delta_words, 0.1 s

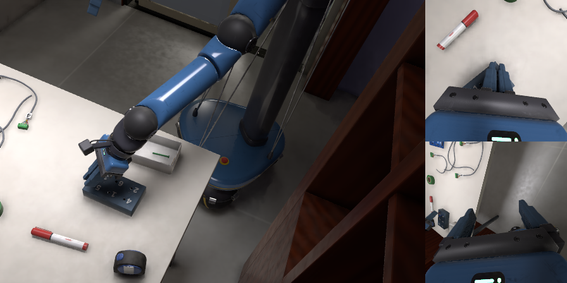R -253 682 1017, -32 87 -39, -17 35 92, 94. L -167 819 488, -51 84 -19, -35 0 94, 8. Camera 884, 13 78 62, 99 -17 0

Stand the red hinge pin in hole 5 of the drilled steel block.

R near 1 L down 2 tipaway 0 open 3
